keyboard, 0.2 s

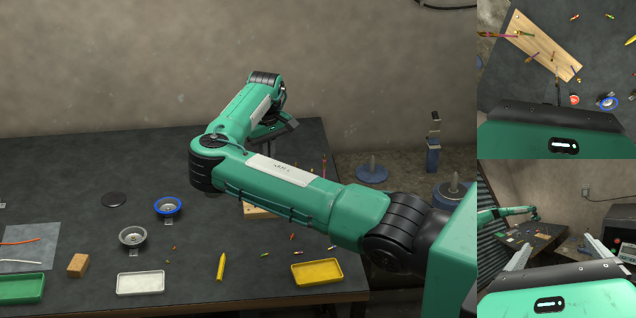R 754 887 1179, -65 7 76, 76 -4 65, 110. L 26 1136 1631, 1 100 1, -85 1 -52, 7. Camera 1280, -2 57 82, 100 4 0

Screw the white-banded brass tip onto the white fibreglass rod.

L> s1 e16 x6
